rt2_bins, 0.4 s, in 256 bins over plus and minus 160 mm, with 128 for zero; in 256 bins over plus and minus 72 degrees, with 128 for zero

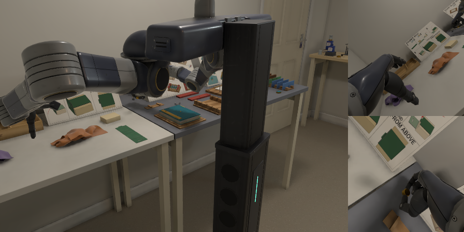R 708 -365 49, 5 0 -100, 99 12 5, 7, tips 18 30 106, 18 62 108, 6 43 66, -10 40 59, -21 39 54. L 472 362 223, 47 -28 -84, -72 43 -55, 96, tips 15 12 123, 21 -106 124, 4 -106 125, -13 -107 122, -28 -104 102. Base. Camera -441 761 583, 57 -73 -38, -79 -61 -2

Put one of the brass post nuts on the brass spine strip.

0 98 134 156 128 128 178 255 128 128 128 128 128 128 128 128 128 128 129 127 128 129 127 128 128 128 128 128 128 0 128 128 128 128 128 128 128 128 128 128 128 128 128 128 128 128 128 128
